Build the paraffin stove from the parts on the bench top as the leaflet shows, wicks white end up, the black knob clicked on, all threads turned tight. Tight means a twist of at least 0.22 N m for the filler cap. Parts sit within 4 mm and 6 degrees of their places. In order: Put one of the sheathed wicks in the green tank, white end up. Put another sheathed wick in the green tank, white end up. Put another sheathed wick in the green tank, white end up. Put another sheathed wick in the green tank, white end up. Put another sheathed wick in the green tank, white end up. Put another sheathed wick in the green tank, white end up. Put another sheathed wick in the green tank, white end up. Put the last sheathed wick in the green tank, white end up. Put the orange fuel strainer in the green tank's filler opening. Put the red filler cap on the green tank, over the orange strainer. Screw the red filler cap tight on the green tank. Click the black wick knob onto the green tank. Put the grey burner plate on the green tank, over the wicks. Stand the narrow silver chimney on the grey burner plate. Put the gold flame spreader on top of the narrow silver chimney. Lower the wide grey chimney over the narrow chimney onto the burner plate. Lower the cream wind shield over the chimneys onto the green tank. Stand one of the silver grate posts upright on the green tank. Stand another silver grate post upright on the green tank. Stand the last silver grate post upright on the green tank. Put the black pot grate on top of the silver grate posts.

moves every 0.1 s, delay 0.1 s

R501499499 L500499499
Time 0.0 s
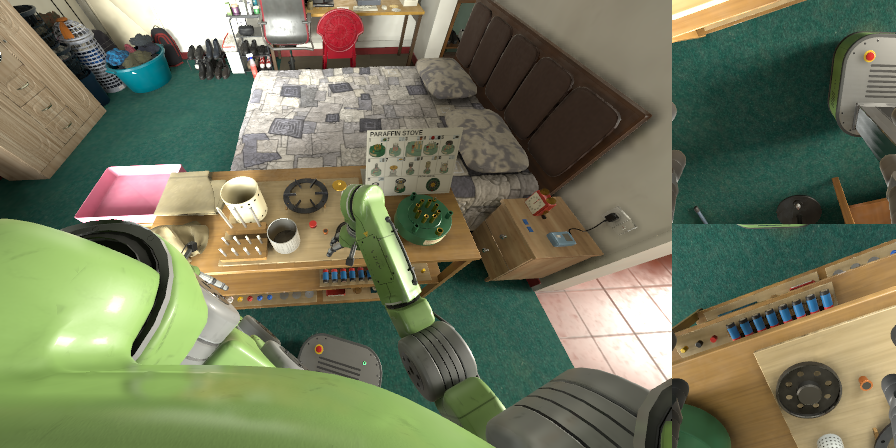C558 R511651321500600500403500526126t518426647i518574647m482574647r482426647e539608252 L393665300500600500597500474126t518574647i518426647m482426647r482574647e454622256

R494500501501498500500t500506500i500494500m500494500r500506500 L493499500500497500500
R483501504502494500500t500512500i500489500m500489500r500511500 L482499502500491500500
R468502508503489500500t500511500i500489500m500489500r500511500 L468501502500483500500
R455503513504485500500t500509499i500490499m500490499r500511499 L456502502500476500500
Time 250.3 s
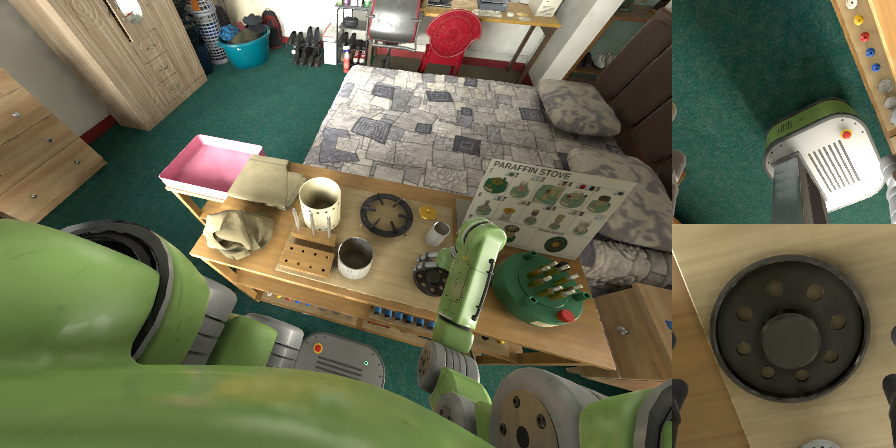C558 R582674314500600500410500544126t519426647i518573646m482574647r482426646e554635246 L373678279500600500571500571126t518574647i518426647m482426647r482574647e445631259

R497516501
R497518501
R499516501
R500514499
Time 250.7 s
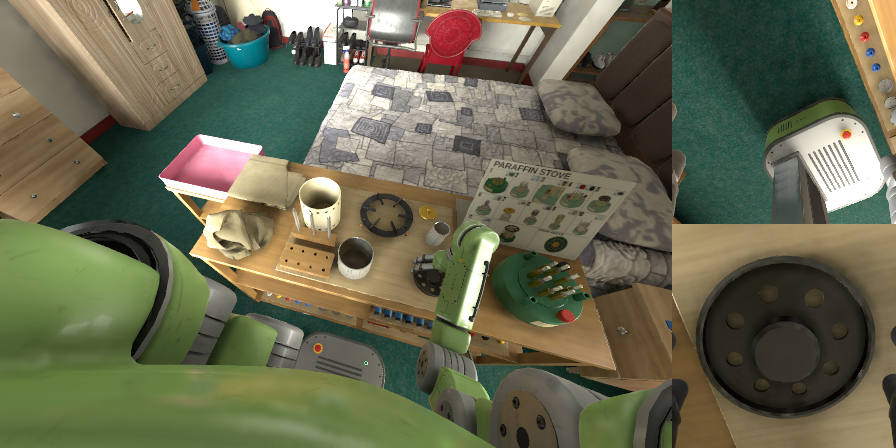C558 R581680314500600500410500543126t519426647i518573646m482574647r482426646e553637245 L373678279500600500571500571126t518574647i518426647m482426647r482574647e446631259

R500512499
R500507499
hold
hold
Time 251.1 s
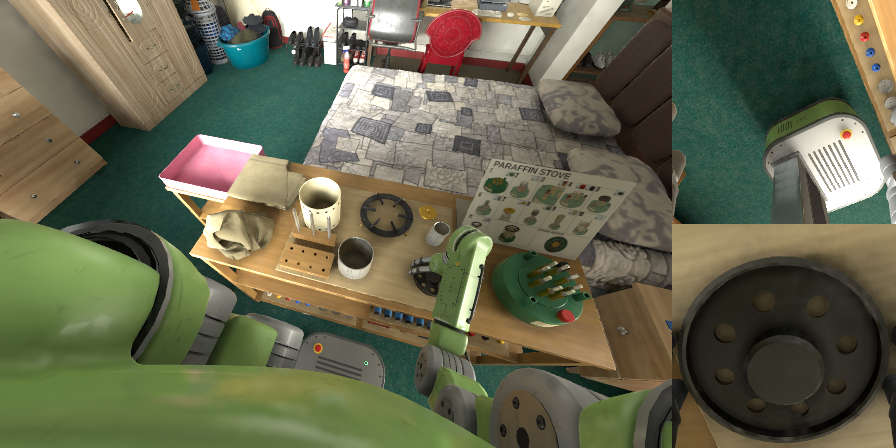C558 R581685314500600500410500543126t519426647i518573646m482574647r482426646e553638245 L373678279500600500571500571126t518574647i518426647m482426647r482574647e446631259

hold
hold
R501500499
hold
R501500499
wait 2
Rt500505500i500494500m500494500r500506500
hold
Rt500505500i500494500r500505500
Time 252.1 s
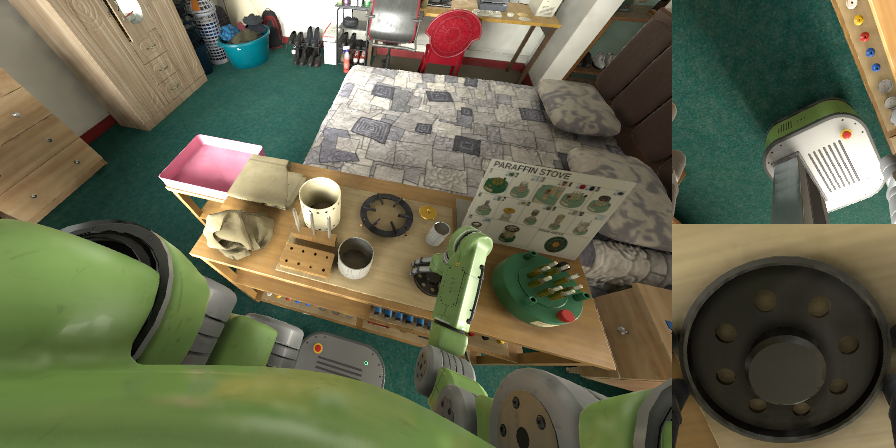C558 R581685314500600500410500543126t519428647i518571646m482572647r482430647e553638244 L373678280500600500571500571126t518574647i518426647m482426647r482574647e446631259

Rt500504500i500501500m500495500r500500501
Rt500505502i500489503m500491503r500510503
Rt500520504i500466504m500468504r500534504
Rt500535504i500445499m500447501r500555499
Rt500540502i500439496m500440497r500562496
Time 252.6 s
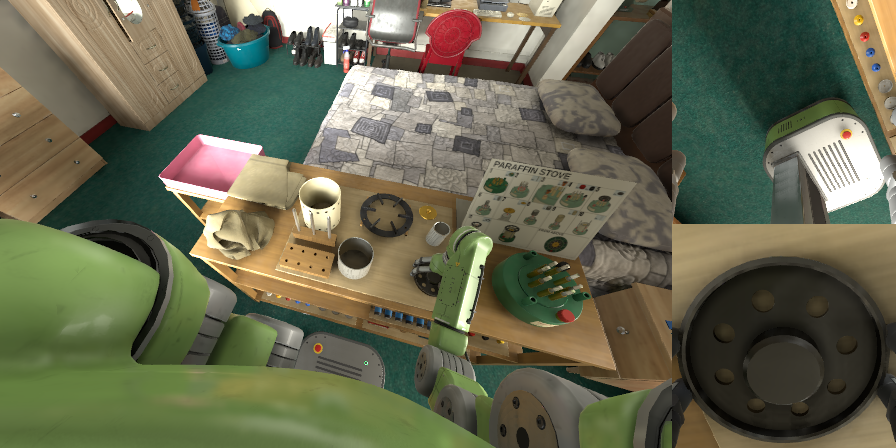C558 R581685314500600500410500543120t519432647i518568647m482568647r482432647e553638244 L373678280500600500571500571126t518574647i518426647m482426647r482574647e446631259

hold
hold
R501489499
R503475499t498537502i500442497m500443498r500558497
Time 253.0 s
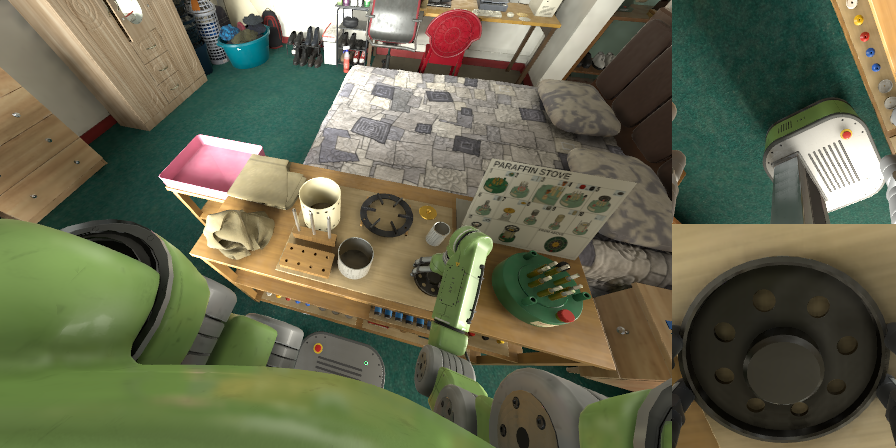C558 R581685314500600500410500543117t520433648i518567647m482567647r482433647e553638244 L373678279500600500571500571126t518574647i518426647m482426647r482574647e446631259

R509462499501502500500t498536503i500444498m500445499r500556498
R518456497500504500500t498534502i500446498m500447499r500554498
R533454495500506500500t498533503i500447499m500448500r500553499
R546455493500509500500i501448499m501449500r501552499
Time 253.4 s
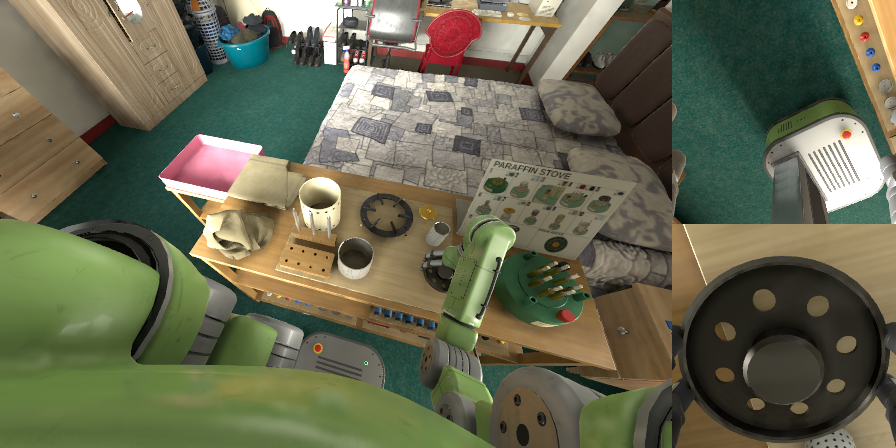C558 R587669313500600500411500546117t520433648i518567647m482567647r482433647e555634247 L373678279500600500571500571126t518574647i518426647m482426647r482574647e446631259

R553457492500511500500t498532503i501449500m501450501r501551500
R556459491499511500500
R558462491499511500500
R560465491500511499500
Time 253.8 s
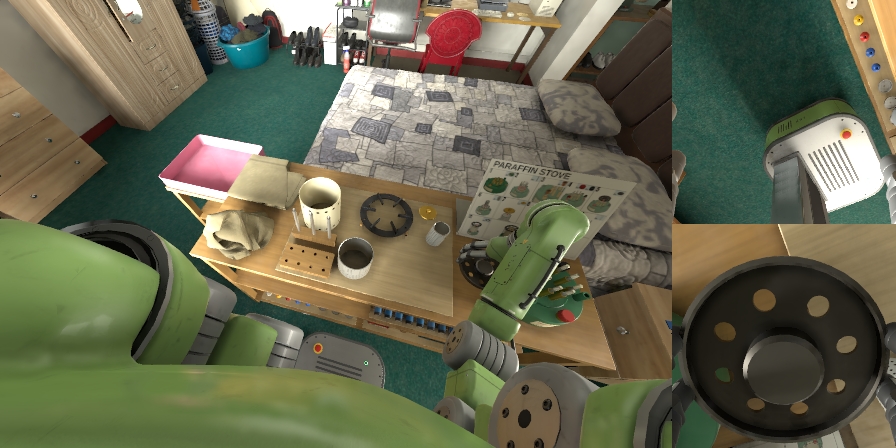C558 R610651310499600500420499559118t520433648i518567647m482567647r482433647e564619253 L373678280500600500571500571126t518574647i518426647m482426647r482574647e445631259

R561471491500511499500
R563477490500512499500
R566483490500513499500i501449500m501450501r501550500
R566488490500513499500i501449500m501450501r501550500
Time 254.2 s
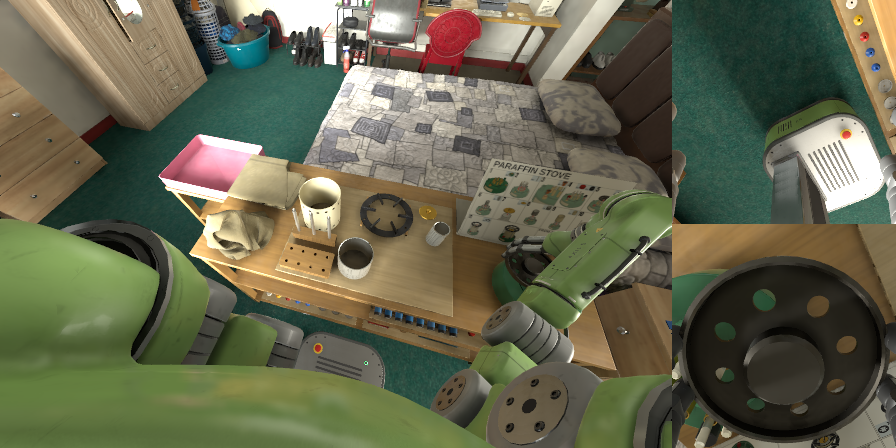C558 R636641306499600500431499572118t520433648i518567647m482567647r482433647e579606259 L373678279500600500571500571126t518574647i518426647m482426647r482574647e445631259

R559496491501512498500i501449500m501450501r501550500
R547504492501510498500i501449500m501450501r501550500
R528511495i501449500m501450501r501550500
R512514498i501449500m501450501r501550500
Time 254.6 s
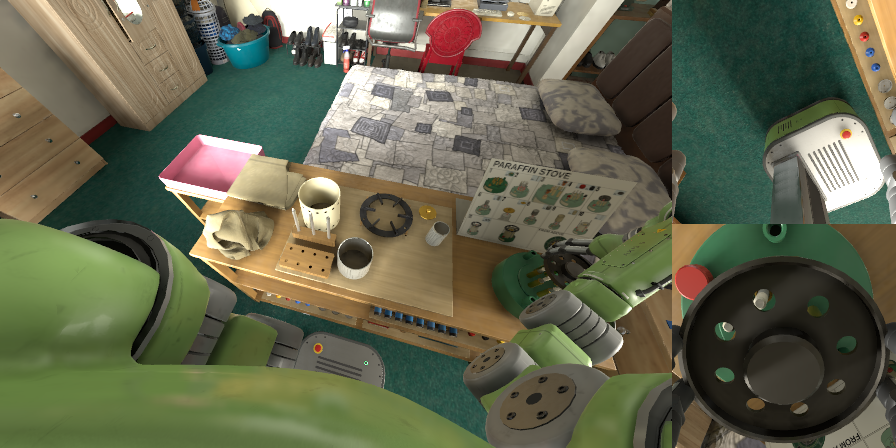C558 R658641303498600500443499582118t520433648i518567647m482567647r482433647e596602263 L373678279500600500571500571126t518574647i518426647m482426647r482574647e445631259

R502510499i502449500m502450501r502550500
Ri502449500m502450501r502551500
Ri502449500m502450501r502551500
Ri502449500m502450501r502551500
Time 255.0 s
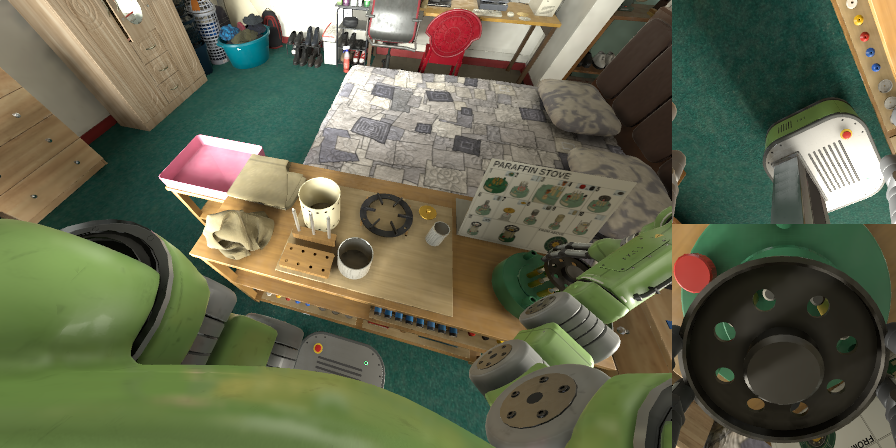C558 R660644303500600500443500582118t520433648i518567647m482567647r482433647e599605263 L373678279500600500571500571126t518574647i518426647m482426647r482574647e445631259

Rt497532503i502449500m502450501r502551500
Ri502449500m502450501r502551500
R498499500i502449500m502450501r502551500
Ri502449499m502450500r502551499
Ri502449499m502450500r502551499
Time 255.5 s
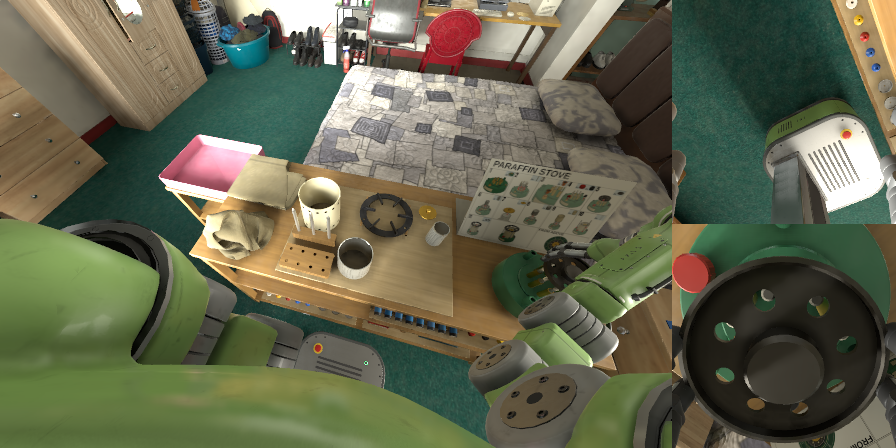C558 R660645303500600500443500582118t519433648i518567647m482567647r482433647e598605264 L373678279500600500571500571126t518574647i518426647m482426647r482574647e445631259

R499498499i502449499m502450500r502551499
Ri502449500m502450501r502551500
Ri502449500m502450501r502551500
R499502499i502449500m502450501r502550500
R499507500i502449499m502450500r502551499
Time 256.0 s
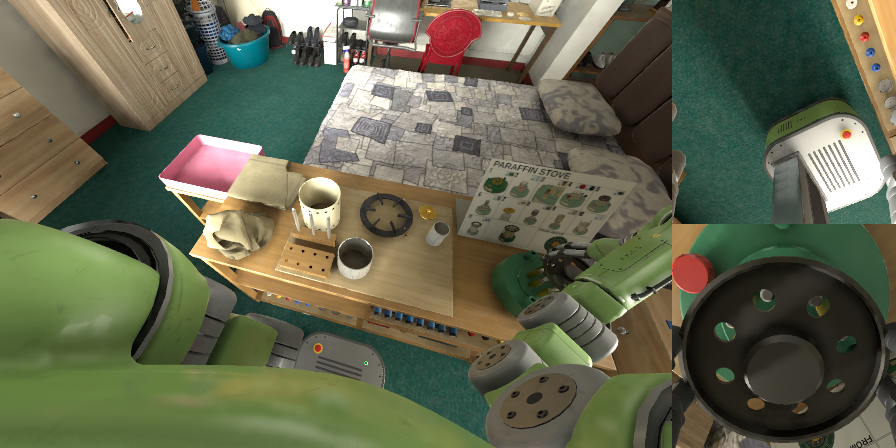C558 R660645303500600500443500582118t519433648i518567647m482567647r482433647e598605264 L373678279500600500571500571126t518574647i518426647m482426647r482574647e445631259

R499511500i502448499m502450500r502551499
R499511500i502449499m502450500r502551499
R499508500i502449500m502450501r502551500
Ri502449500m503450501r503551500
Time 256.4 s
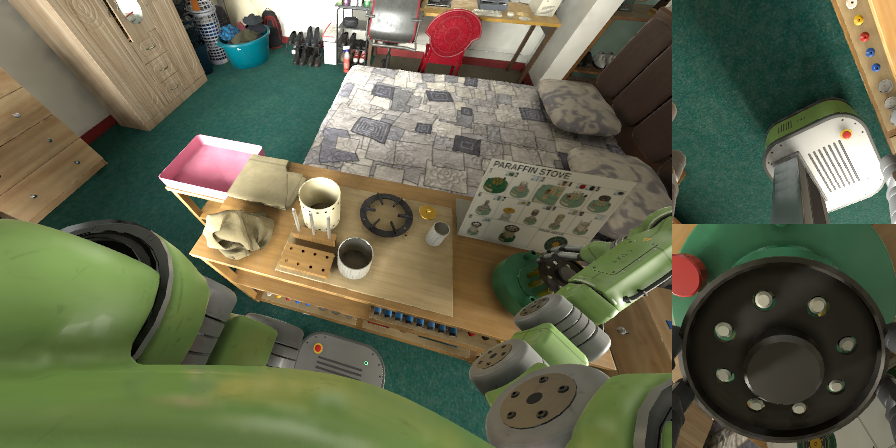C558 R660650303500600500443500582118t519433648i518567647m482567647r482433647e598608263 L373678279500600500571500571126t518574647i518426647m482426647r482574647e445631259

Rt497531503i503449500m503450501r503550500
Ri503449499m503450500r503551499
Ri503448499m503449500r503551499
R499502499500499500500i503448499m503449500r503551499
R499509499i503449499m503450500r503551499
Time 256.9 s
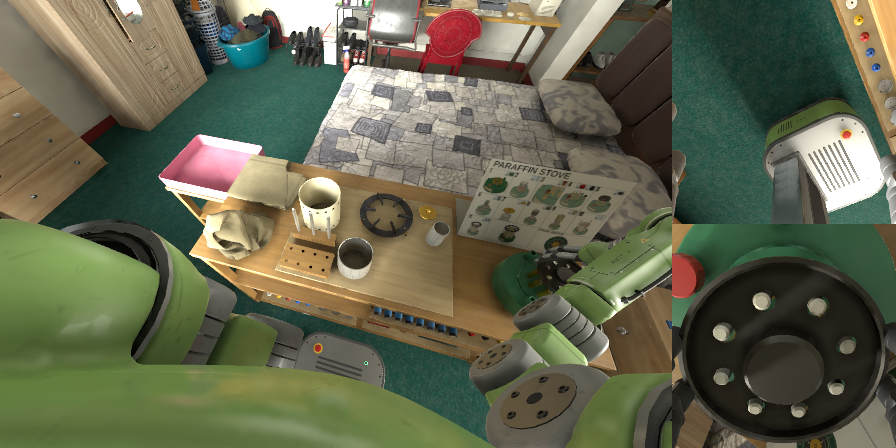C558 R660650304500600500443500582118t519433648i518567647m482567647r482433647e598608263 L373678279500600500571500571126t518574647i518426647m482426647r482574647e445631259

R500513499i503449500m503450501r503551500
R500513499i503449500m503450501r503551500
R499509499i503449500m503450501r503551500
Ri503448499m503449500r503551499
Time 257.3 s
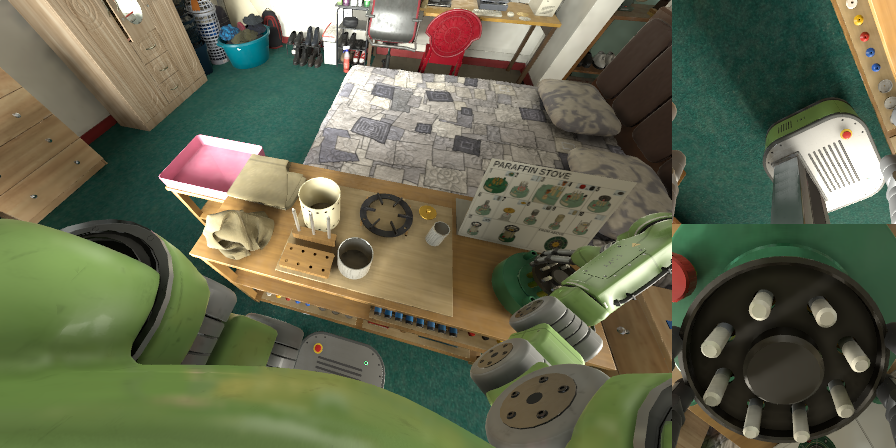C558 R660656303499600500443500582118t519433648i518567647m482567647r482433647e597611263 L373678279500600500571500571126t518574647i518426647m482426647r482574647e445631259

Ri503448499m503449500r503551499
Rt498532503i503448499m503449500r503551500
Ri503448499m503449500r503551500
R499500499t498516503i502474504m502474504r502526504
Rt499500500i500500501m500500501r500500501
Rt500499500i500501500m500501500r500499500
Rt500499500i500501500m500501500r500499500
Rt500499500i500501500m500501500r500499500
Rt500498500i500502500m500502500r500499500
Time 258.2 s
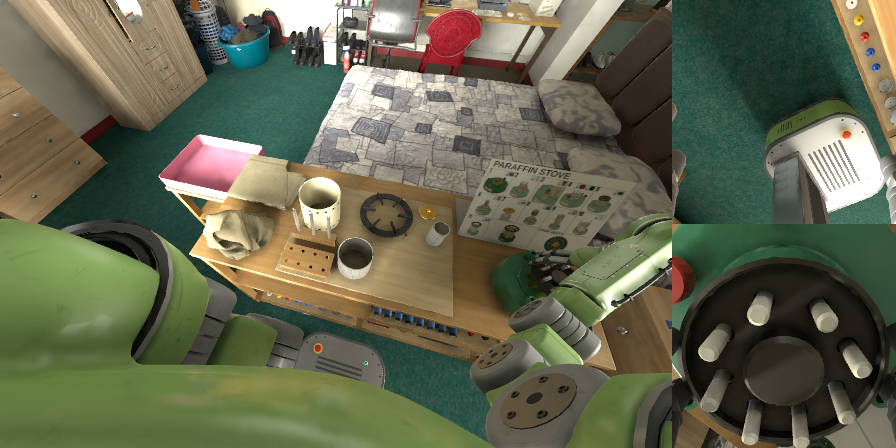C558 R660656303500600500443500582125t519429647i518570646m482570647r482429646e597611263 L373678279500600500571500571126t518574647i518426647m482426647r482574647e445631259

Rt500496500i500505500m500503500r500497500
Ri500504500m500503500
Rt499498500
hold
R500495499
R500489499
R499485499
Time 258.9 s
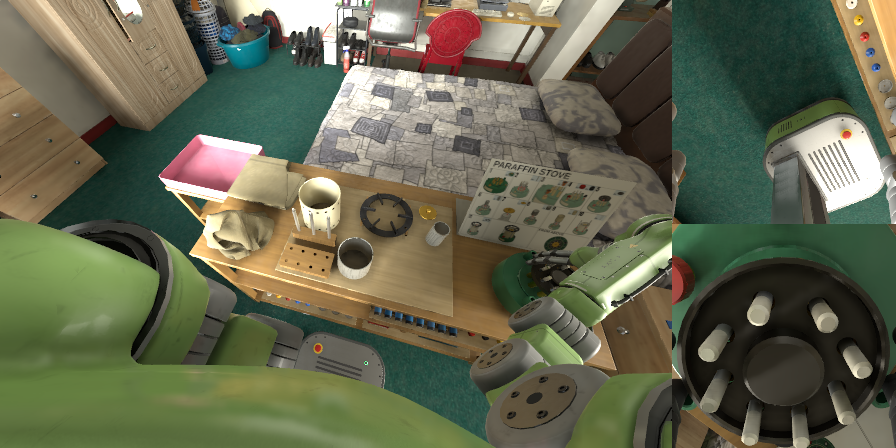C558 R660656303500600500443500582126t518426647i518574646m482574647r482426646e597611263 L373678279500600500571500571126t518574647i518426647m482426647r482574647e445631259

R499486499
R499490499
R499495500
hold
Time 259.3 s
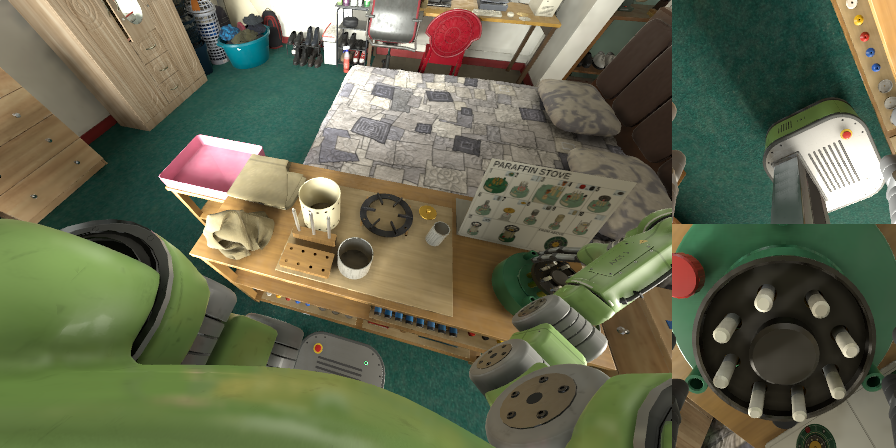C558 R660651303500600500443500582126t518426647i518574646m482574647r482426646e598609263 L373678279500600500571500571126t518574647i518426647m482426647r482574647e445631259

hold
hold
R498487500t500506500i500494500m500495500r500506500
R493476504t500512500i500488500m500489500r500512500
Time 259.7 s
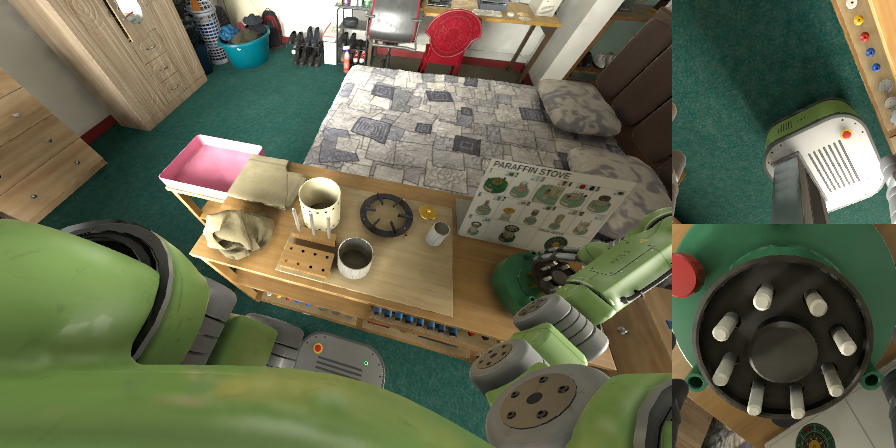C558 R660650304500600500443500582126t518426647i518574646m482574647r482426646e598609263 L373678279500600500571500571126t518574647i518426647m482426647r482574647e445631259

R477476515500499500500i500488500m500489500r500512500
R461483526500497500500t500509500i500489500m500490500r500511500
R450489535500496500500t500506500i500488500m500490500r500512500
R445493539500496501500t500506500i500488500m500490500r500512500
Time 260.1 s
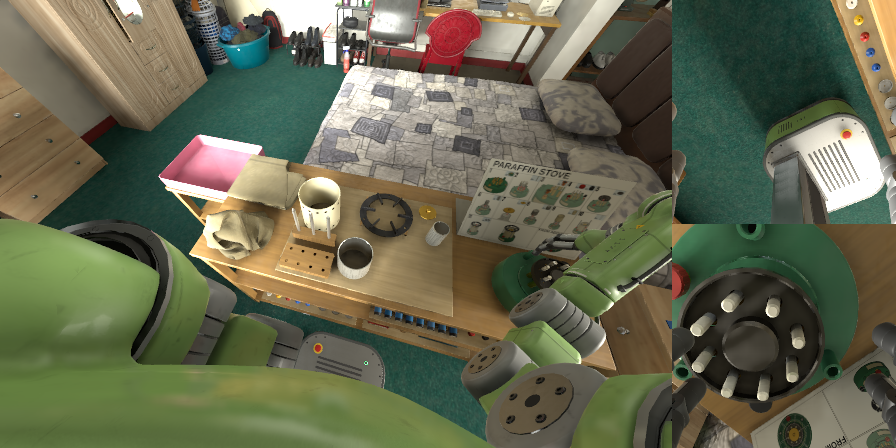C558 R651642310500600500441500581107t518438647i518561647m482561647r482440647e593605266 L373678279500600500571500571126t518574647i518426647m482426647r482574647e445631259

R444500540500496501500t500505500i500489500m500490500r500510500
R444507539500497501500t500507500i500495500m500491500r500505500
R445514538500497501500t500507500i500496500m500496500r500503500
R446518537500496501500i500499500m500501500r500501500
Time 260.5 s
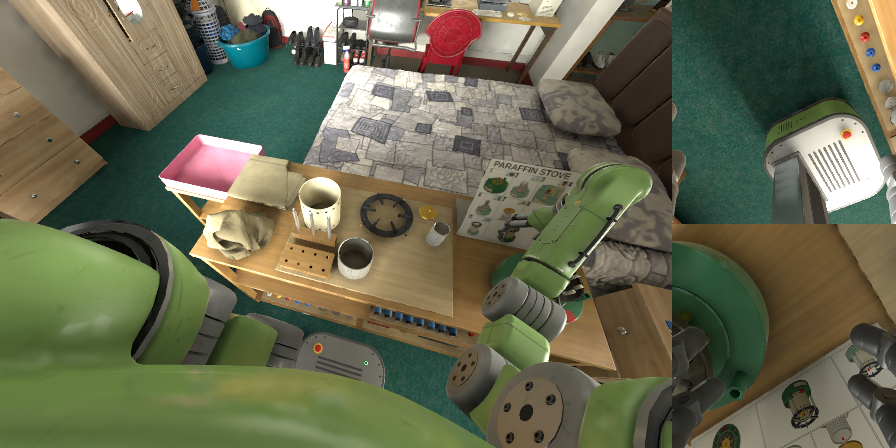C558 R631641324500600500437500578088t518445647i518549647m482551647r482451647e582607272 L373678279500600500571500571126t518574647i518426647m482426647r482574647e445631259

R448520537500495500500t500505500i500485499m500487499r500515499
R449522536501495500500t500499499i500499500m500499499r500501500
R454522532501496501500t500501500i500499500m500499500r500501500
R461520527501497501500t500502499i500506500m500505500r500493500
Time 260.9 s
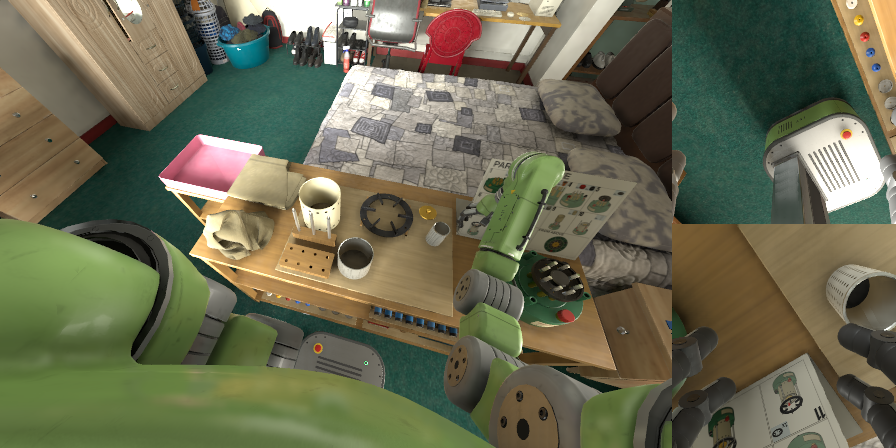C558 R606650343501600499432501573072t518452647i518540646m482542647r482460646e572614279 L373678279500600500571500571126t518574647i518426647m482426647r482574647e445631259

R472514519t500503500i500504500m500502500r500496500
R482509512501499500500
R492504505r500499500
R498501501
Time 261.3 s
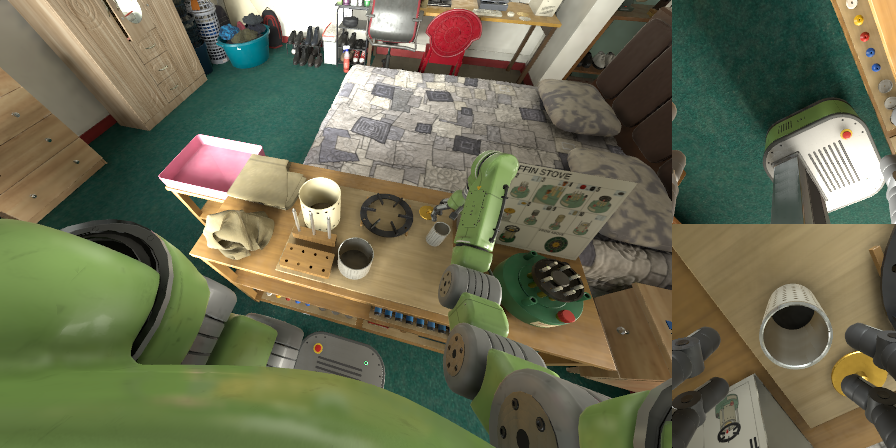C558 R593657352500600499430501571076t518454647i518546647m482546647r482454647e567617283 L373678279500600500571500571126t518574647i518426647m482426647r482574647e446631259

hold
hold
hold
hold
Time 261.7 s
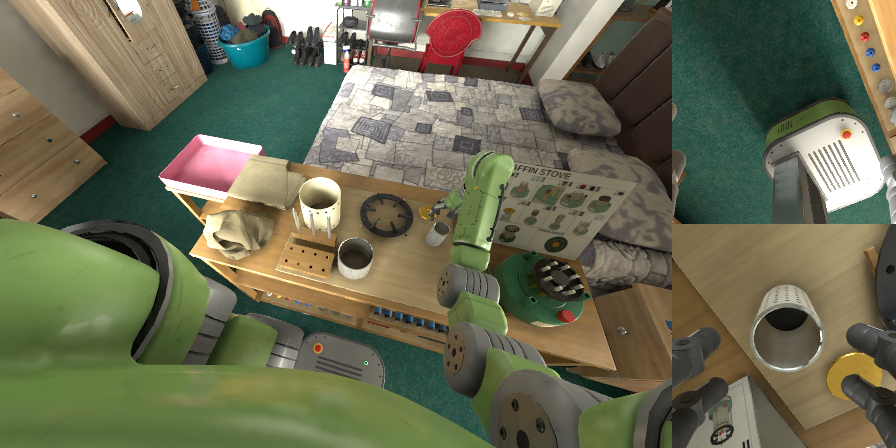C558 R592658353500600500430500571076t518454647i518546647m482546647r482454647e567617283 L373678279500600500571500571126t518574647i518426647m482426647r482574647e445631259

R501499498
hold
hold
hold
R499507499t500505500i500494500m500494500r500505500
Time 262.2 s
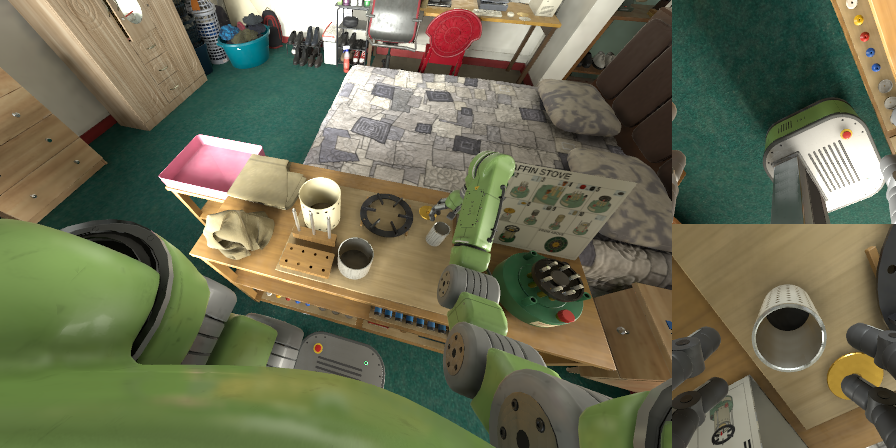C558 R592658352500600500430500571076t518454647i518546647m482546647r482454647e567617283 L373678279500600500571500571126t518574647i518426647m482426647r482574647e445631259

R497515500t500511500i500489500m500489500r500511500
R496520500t500512500i500488500m500488500r500512500
R498519499t500512500i500488500m500488500r500512500
R500516499t500511500i500488500m500488500r500512500
